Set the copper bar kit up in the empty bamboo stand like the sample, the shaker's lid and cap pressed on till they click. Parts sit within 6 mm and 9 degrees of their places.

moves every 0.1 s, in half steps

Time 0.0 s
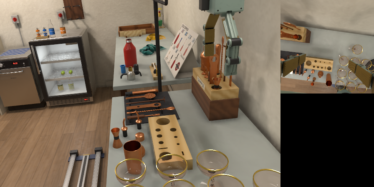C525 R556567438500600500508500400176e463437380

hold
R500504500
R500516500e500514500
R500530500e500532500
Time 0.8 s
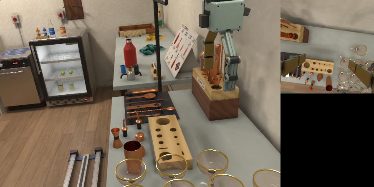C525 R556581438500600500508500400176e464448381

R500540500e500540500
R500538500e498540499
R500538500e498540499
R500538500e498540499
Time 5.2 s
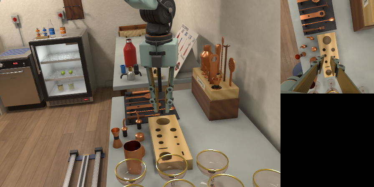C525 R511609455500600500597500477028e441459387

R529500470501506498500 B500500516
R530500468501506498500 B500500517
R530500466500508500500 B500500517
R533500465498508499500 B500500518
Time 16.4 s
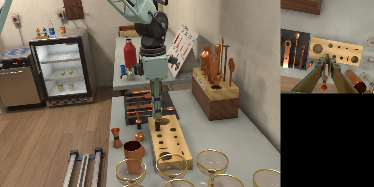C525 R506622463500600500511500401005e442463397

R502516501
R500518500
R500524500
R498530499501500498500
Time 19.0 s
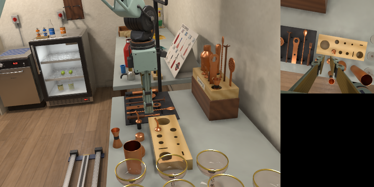C525 R496617473501600500510500401024e436461400

R439514570
R453514554501500503500
R470510534
R481508519
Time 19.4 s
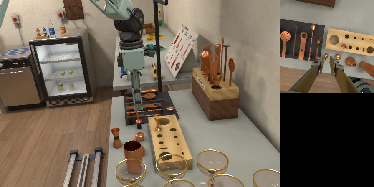C525 R487620484501600499510499401024e432464408

R491504508
hold
R500502500
hold
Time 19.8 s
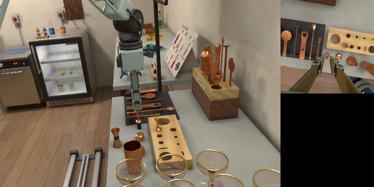C525 R486620484500600500510500401024e432464408

R500502500
R502510501502504501500
R502520501502508501500
R502534501500510500500
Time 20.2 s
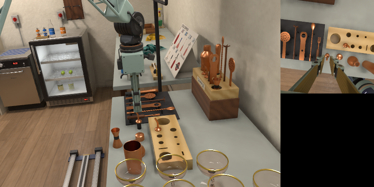C525 R486624484500600500506500400024e433465409

R502542501500508500500
R502546501
R501542498500502500500
R500532500
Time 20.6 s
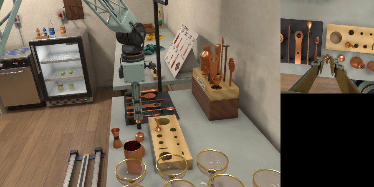C525 R486633485499600500503500400024e436469413

R500520500
R500508500
R500504500
hold
hold
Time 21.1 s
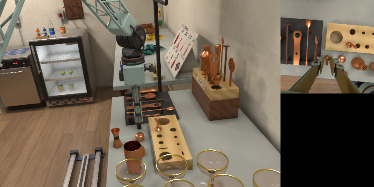C525 R486635485500600500503500400024e437470414

R500500500500500500476
hold
hold
hold
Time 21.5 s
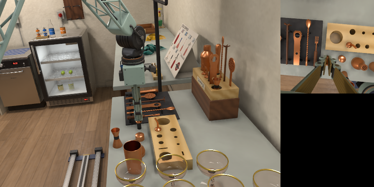C525 R486635485500600500503500400006e437470414

hold
hold
R500494500
R500482500
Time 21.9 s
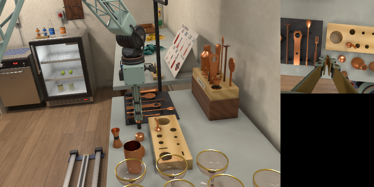C525 R486634484500600500503500400005e437469414

R503468491
R509456472
R520452448499498502500
R528454421499496504500
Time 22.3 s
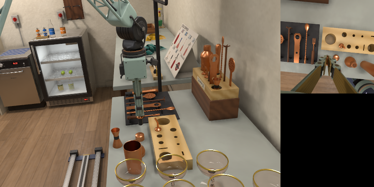C525 R489625477500600501504501400005e435464407

R537460407497494503500
R542464405
R549474415496496501500
R558484435496496499500
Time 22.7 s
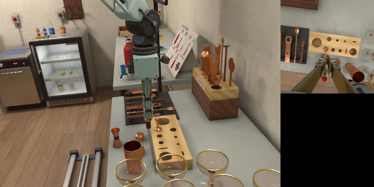C525 R499618457498600501508502400005e436458392

R556500460
R543514479497498497500
R527520490
R511518497
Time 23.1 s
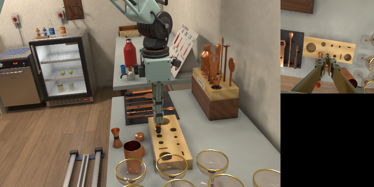C525 R507620453498600500509500400005e441460391

R502512501
R500508500
R500504500
hold
